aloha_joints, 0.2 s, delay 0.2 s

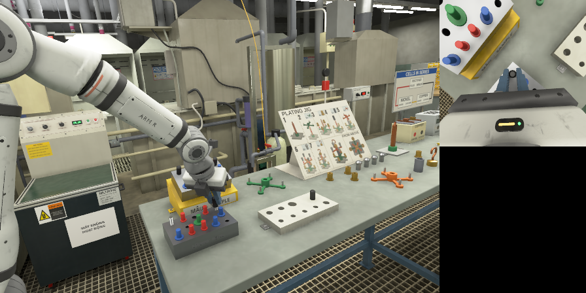R joints 2 10 121 26 27 131, 564 6 78, 42 21 -88, 44 -90 0, 15. Torso joints 385. Base. Camera 139 -493 415, 66 71 -26, 71 -70 -9
[0.026, 0.170, 2.108, 0.455, 0.469, 2.286, 0.14, 0.385, 0.000, 0.000, 0.000]

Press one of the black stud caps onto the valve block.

[0.025, 0.207, 2.125, 0.503, 0.422, 2.233, 0.00, 0.385, 0.000, 0.000, 0.000]
